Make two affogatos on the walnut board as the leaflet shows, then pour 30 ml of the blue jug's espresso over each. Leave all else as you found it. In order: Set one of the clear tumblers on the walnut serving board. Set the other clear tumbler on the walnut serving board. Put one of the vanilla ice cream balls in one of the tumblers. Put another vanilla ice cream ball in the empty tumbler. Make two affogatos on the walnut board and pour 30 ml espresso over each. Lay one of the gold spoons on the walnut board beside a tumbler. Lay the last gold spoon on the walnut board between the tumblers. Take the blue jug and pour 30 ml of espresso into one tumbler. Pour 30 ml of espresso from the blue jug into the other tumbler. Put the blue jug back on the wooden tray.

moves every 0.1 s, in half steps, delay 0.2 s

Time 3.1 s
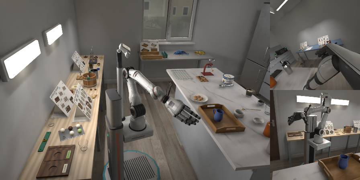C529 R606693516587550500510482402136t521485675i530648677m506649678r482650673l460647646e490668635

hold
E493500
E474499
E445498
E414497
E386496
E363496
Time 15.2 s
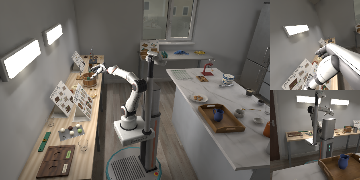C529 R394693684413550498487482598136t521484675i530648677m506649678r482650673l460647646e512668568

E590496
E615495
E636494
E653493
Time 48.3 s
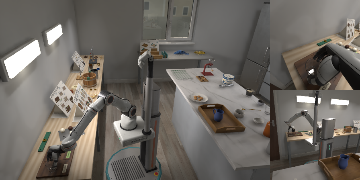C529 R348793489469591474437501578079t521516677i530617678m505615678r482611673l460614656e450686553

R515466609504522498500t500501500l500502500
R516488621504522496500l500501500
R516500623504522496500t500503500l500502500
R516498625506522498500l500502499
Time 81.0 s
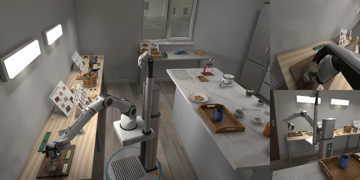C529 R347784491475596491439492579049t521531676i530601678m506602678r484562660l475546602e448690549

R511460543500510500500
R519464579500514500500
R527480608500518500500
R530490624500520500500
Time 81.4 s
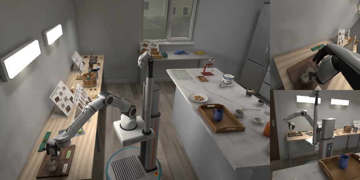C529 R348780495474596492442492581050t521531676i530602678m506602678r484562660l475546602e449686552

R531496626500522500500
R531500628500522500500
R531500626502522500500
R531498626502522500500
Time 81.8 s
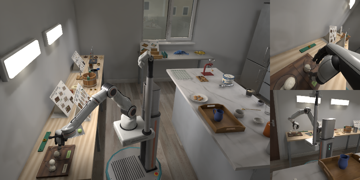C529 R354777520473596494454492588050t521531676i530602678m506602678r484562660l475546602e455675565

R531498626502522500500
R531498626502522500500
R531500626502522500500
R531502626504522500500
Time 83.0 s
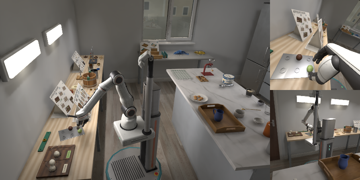C529 R372789594472596506496493600050t521531676i530602678m506602678r484562660l475546602e466663591

hold
hold
hold
hold
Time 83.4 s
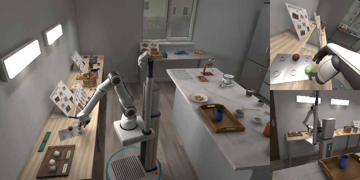C529 R373795598472596507500492600050t521531676i530602678m506602678r484562660l475546602e463664590

hold
R500500500
hold
hold
hold
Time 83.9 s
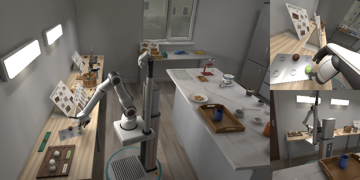C529 R373795597472596508500492600050t521531676i530602678m506602678r484562660l475546602e462664590

R494520502
R488540503
R484546503
R486540503
R490536505
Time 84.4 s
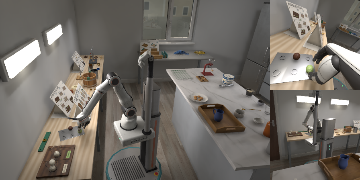C529 R372799598472596508499492600050t521531676i530602678m506602678r484562660l475546602e458666588

R492532505
R496518502
hold
hold
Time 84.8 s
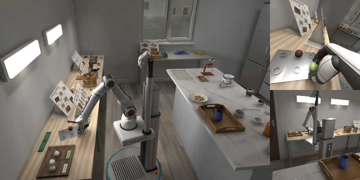C529 R369808598472596508500492600050t521531676i530602678m506602678r484562660l475546602e451669586

hold
hold
Rt499509501i501496501m499496501
hold
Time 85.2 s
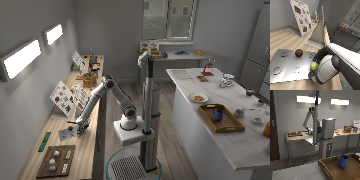C529 R369808598472596508500492600050t521531676i530602678m506602678r484562660l475546602e450670585

Rt500510500m500496501
Rt501506499i500496500m500495500
Ri500496500m500495499
Rt500505499m500494499
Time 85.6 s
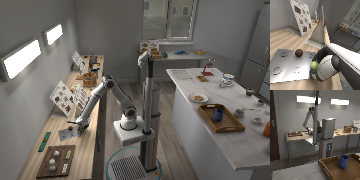C529 R369808598472596508500492600037t521540677i531598679m505598679r484562660l475546602e450670585

Ri500496500m500494499
Rt500501500i499495500m500494499
Ri499495499
Ri499494499
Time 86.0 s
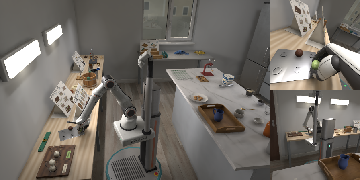C529 R369808598472596508500492600026t521545676i531593679m505590678r484562660l475546602e450670585

Rt500499500
hold
hold
hold
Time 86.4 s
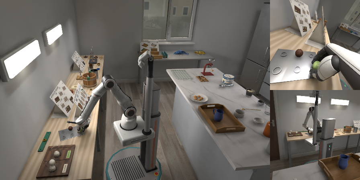C529 R369808598472596508500492600022t521543676i529587678m505588678r484562660l475546602e450670585

R500470498500498500500
R497438490500496500500
R490418469500492500500
R480418445500488500500
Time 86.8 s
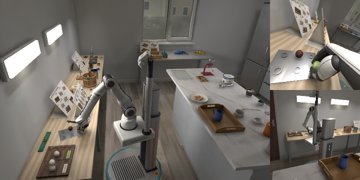C529 R369804598472596507499492600023t521543676i529586678m505588678r484562660l475546602e452669586

R473426426500484498500
R470438414500482498500
R465460402500480500500
R463478396500480500500
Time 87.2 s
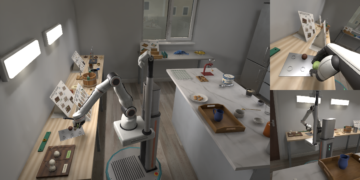C529 R364788585472596505489492599023t521543676i529586678m505588678r484562660l475546602e461665587

R463492396500482500500
R463498394500482500500
R463500394498482500500
R463500392498482500500
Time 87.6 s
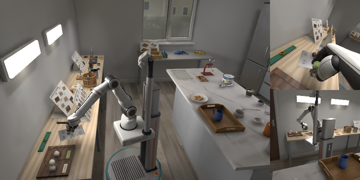C529 R356783563472596502476491597023t521543676i529586678m505588678r484562660l475546602e458667581

R465498396498482500500
R467498404498482500500
R470496416498484500500
R475496430498486500500
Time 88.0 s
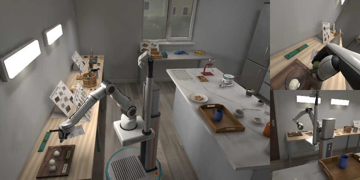C529 R348783539473596499464491593023t521543676i529586678m505588678r484562660l475546602e451674570

R483504455496488500500
R490512477
R497510492498496502500
hold
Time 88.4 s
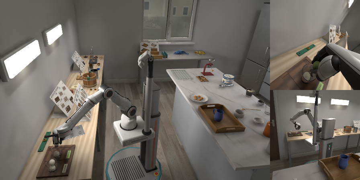C529 R343784526474596496456491589023t521543676i529586678m505588678r484562660l475546602e448679564

hold
hold
hold
hold
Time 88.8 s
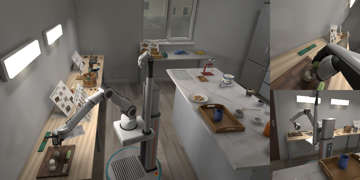C529 R343785525473596496455491589023t521543676i529586678m505588678r484562660l475546602e447680563

R500496504
hold
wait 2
Rt500490500i500504500m501504499
hold
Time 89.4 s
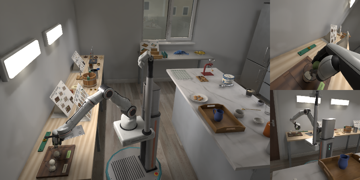C529 R343785525473596496455491589023t521543676i529586678m505588678r484562660l475546602e447680563

Rt500490500i500504500m500504499
Ri500504500m500505500
Rt500495500m500505500
Rt500498500i500504500m500506501
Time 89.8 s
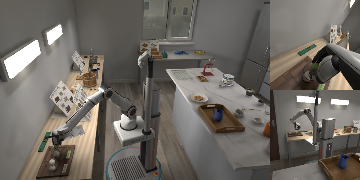C529 R343785525473596496455491589037t521533677i529590678m506592677r484562660l475546602e447680563

Rt501500500i500504500m500506501
Rt500501500m500505501
Rt500501500i500504500
Ri500504500
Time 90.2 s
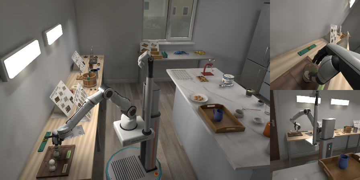C529 R343785525473596496455491589046t521529676i530595678m506599678r484562660l475546602e447680563

Ri500505500
hold
R502492502
R502468502
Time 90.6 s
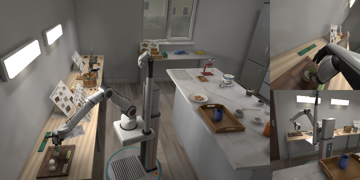C529 R343785525473596496455491589049t521530676i530600678m506602678r484562660l475546602e447680563

R500438502
R500408502
R500394502
R500386502
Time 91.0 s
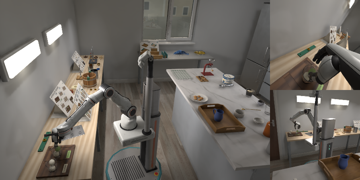C529 R343778525473596496455491589050t521530676i530602678m506602678r484562660l475546602e449678565

R500392502
R500404502
R500422502
R500438502
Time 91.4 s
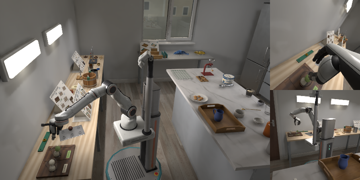C529 R343754525473596495455491589050t521530676i530602678m506602678r484562660l475546602e454673569

R500456502
R500478502
R500490502
hold
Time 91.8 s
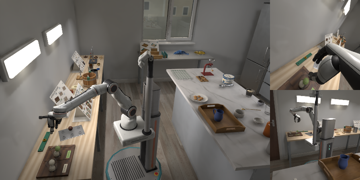C529 R343741525473596496455491589050t521530676i530602678m506602678r484562660l475546602e455672571

hold
B500497500
B500490499
B499479498
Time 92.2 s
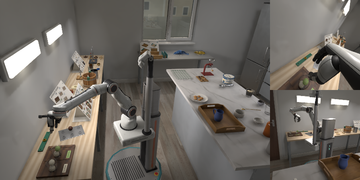C529 R343740525473596496455491589050t521530676i530602678m506602678r484562660l475546602e455672571

B498467497
B498456496
B498448495
B497443494
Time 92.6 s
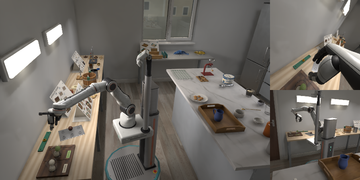C529 R339740536473596496455491589050t521530676i530602678m506602678r484562660l475546602e452672579

B497438494
B497435494
B497433494
B496434494
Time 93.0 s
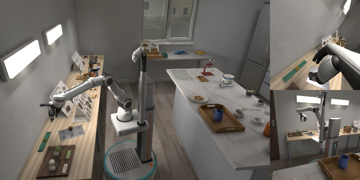C529 R329740563473596496457491590050t521530676i530602678m506602678r484562660l475546602e444672602

B497439494
B497445494
B498452495
B498461496
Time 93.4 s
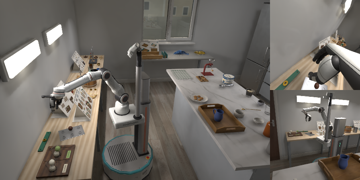C529 R319740593473596497458491591050t521530676i530602678m506602678r484562660l475546602e434672630

B499470497
B499481498
hold
hold
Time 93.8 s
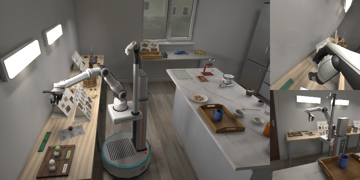C529 R313740610473596497459492591050t521530676i530602678m506602678r484562660l475546602e428672648

hold
hold
hold
R507480525505488505500
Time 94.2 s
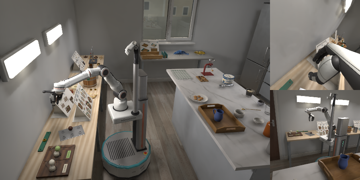C529 R313740610473596497459491591050t521530676i530602678m506602678r484562660l475546602e428672650

R513462553511474509500
R518454582516464512500
R520466600518458512500
R522480616520458512500
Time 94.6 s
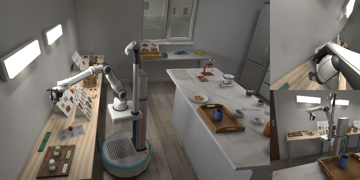C529 R314735617469595499449484584050t521530676i530602678m506602678r484562660l475546602e434667655

R525492624520460512500
R526500628519464510500
R526500628517470510500
R526500628515474510500
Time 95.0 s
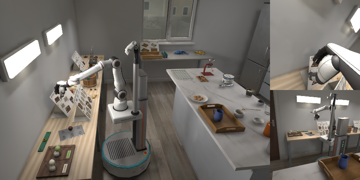C529 R319731642461592501427468561050t521530676i530602678m506602678r484562660l475546602e454659673

R528500628515476510500
R525500626515478508500
R523500626517482506500
R523500626517486504500
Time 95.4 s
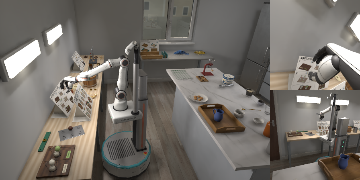C529 R324731669454589503419457540050t521530676i530602678m506602678r484562660l475546602e475659683

R523500620514488502500
R517498587510492501500
R507498543506496501500
R503498522
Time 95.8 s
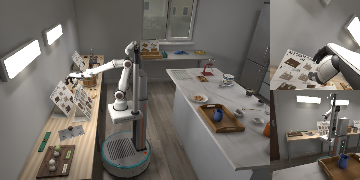C529 R328732695451587507416451526050t521530676i530602678m506602678r484562660l475546602e486661678

R502498520504500500500
R502496518504500500500
R502496520504500500500
R502498520502498500500
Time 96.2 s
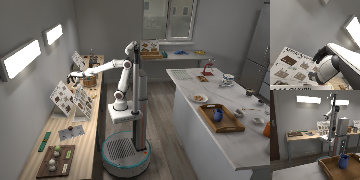C529 R329732701451587508416451522050t521530676i530602678m506602678r484562660l475546602e486661675

R504500520502498500500
R504500520502498498500
R504500520502498498500
R504498520502498498500
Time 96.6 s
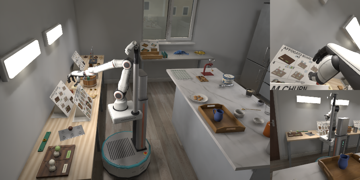C529 R330732705451587510416450520050t521530676i530602678m506602678r484562660l475546602e486661674

R504498518502498498500
R506498532504496498500
R511500571509492495500
R515500609511486493500
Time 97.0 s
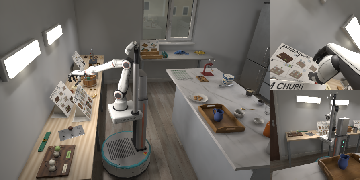C529 R331731709452587510415451518050t521530676i530602678m506602678r484562660l475546602e485661673

R520498627511482493500
R520498627511480491500
R520498627513476488500
R517504621512472486500
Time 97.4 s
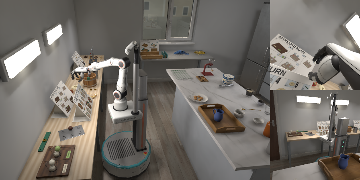C529 R335731733455588512411454503050t521530676i530602678m506602678r484562660l475546602e476660672

R517514619512466484500
R515532603510462481500
R509562573504456479500
R503586544499454478500
